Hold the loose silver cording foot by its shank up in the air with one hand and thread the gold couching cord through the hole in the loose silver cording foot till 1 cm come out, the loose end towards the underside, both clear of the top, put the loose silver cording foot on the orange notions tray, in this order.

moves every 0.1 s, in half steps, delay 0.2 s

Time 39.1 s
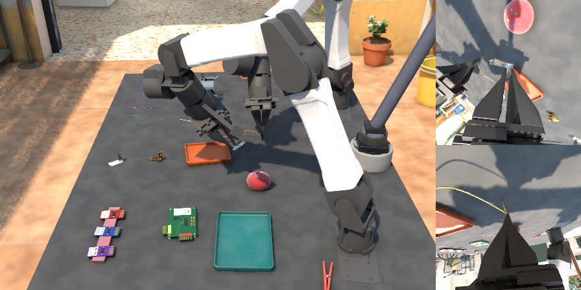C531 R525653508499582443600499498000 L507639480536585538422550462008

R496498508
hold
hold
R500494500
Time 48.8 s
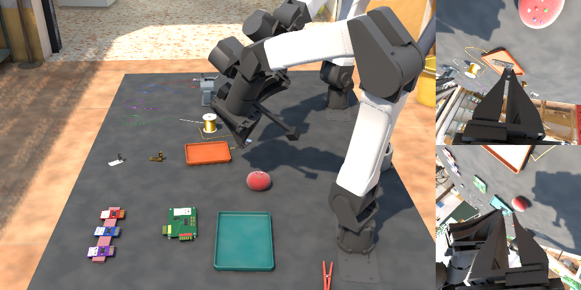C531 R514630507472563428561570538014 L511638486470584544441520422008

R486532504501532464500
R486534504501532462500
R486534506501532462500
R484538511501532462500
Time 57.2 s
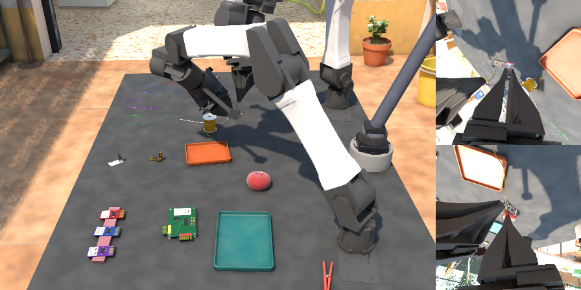C531 R511627515490588453580535548000 L509637515544572554427563475008

R502492502500504502500 L500498506500500498500
R502492504502508500500 L498496506502500500500
L498496506
hold
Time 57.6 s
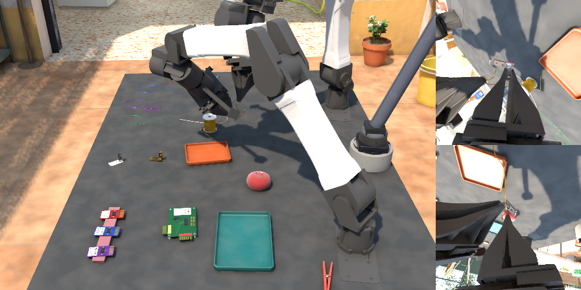C531 R511627515490588453580535548000 L509637515544572554427563475008

hold
hold
R500492502500504500500 L500496506
L498494506502500500500
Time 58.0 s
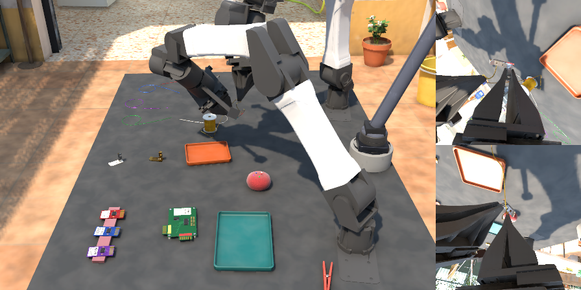C531 R511628515489588454582534546000 L509637515543572554427563475008

hold
R500492500500502502500
hold
hold
R500494502500504502500 L498496506502502502500
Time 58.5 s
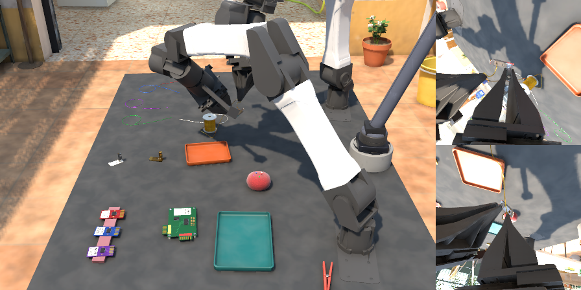C531 R511628515489588454583533545000 L509636515543572555426563476008

L496494506504502504500
R498494502500506500500 L494494506506504504500
R498494502 L494492506506504506500
R498494502500504502500
hold
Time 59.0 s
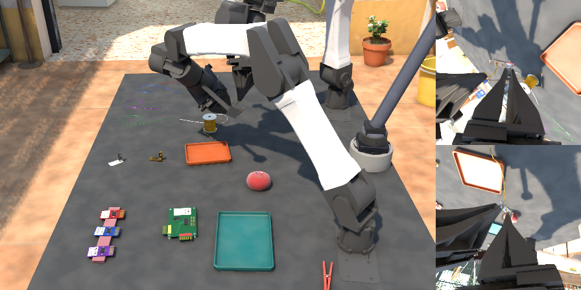C531 R511628516489588455584533543000 L508636515542572555425562477008

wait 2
R500496498
R502498496
R504502496
R506508496
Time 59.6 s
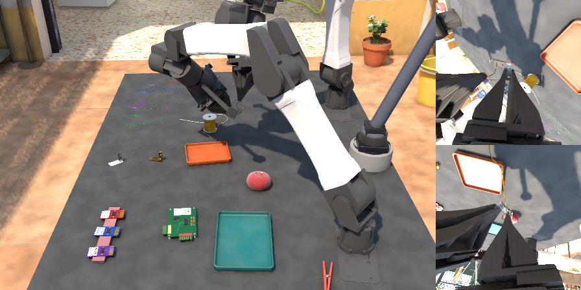C531 R511628516488589455585533542000 L508636515542572555425562477008

R508510496
R508510496
R506508496
R504508498
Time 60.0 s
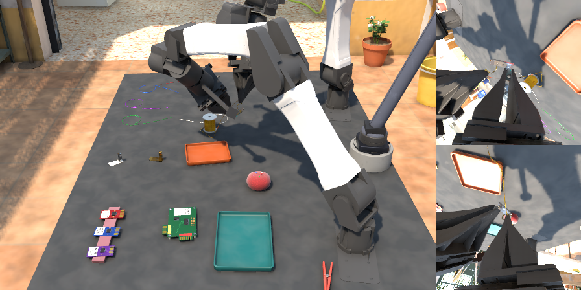C531 R512629515488589455585533542000 L508636515542572555425562477008

R504506498
hold
hold
R502498500
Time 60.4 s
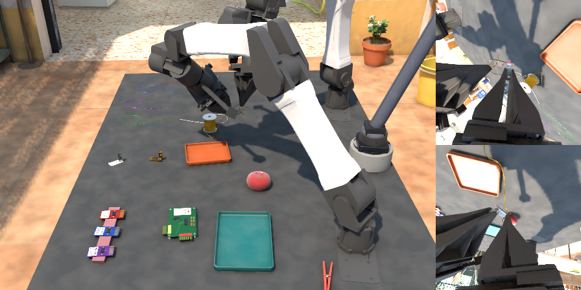C531 R513631515488589455585533542000 L508636515542572555425562477008

hold
hold
hold
hold
R500496498 L494494504502500504500
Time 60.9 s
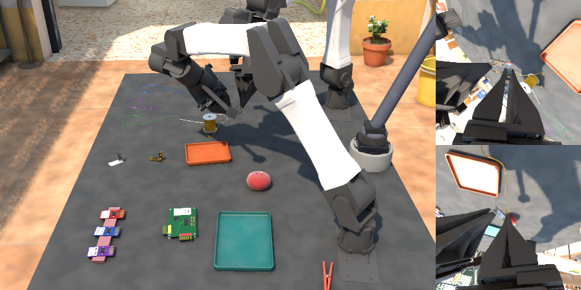C531 R513631515488589455585532542000 L508636515542572555425562477008

R502496496 L492498502500500506500
hold
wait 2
R500496498498500504510
R500496498498500504508
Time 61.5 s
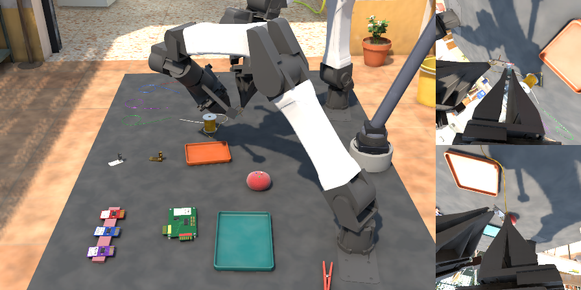C531 R513631514488589455585532542000 L508636515542572555424561477008

R500494500
R502484506
R507472516
R517460531500500502500
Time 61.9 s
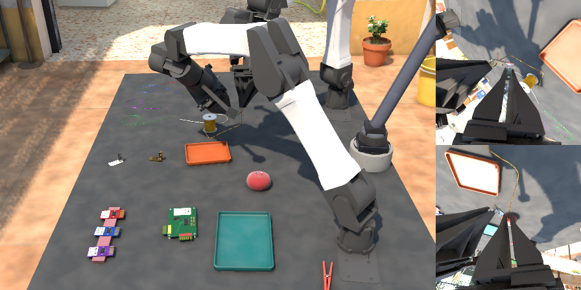C531 R513631514488588455584533542006 L508636515542572555424561477008

R530450545500502500540 L494496502
R548456562498504500540 L492496502502500512500
R567470570496506498540 L490498502501502522500
R570490566496506496539 L478504493501500534500
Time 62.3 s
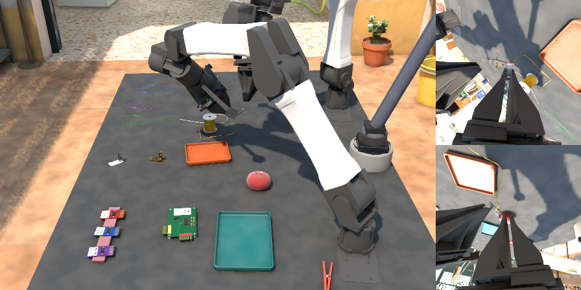C531 R516628519488589456585532542013 L507636515541572555424561477008

R562506552500504494500 L472510487501500542500
R539510531500502494500 L461520481504500548500
R523508515 L453528482504502552500
L451536480504502552500
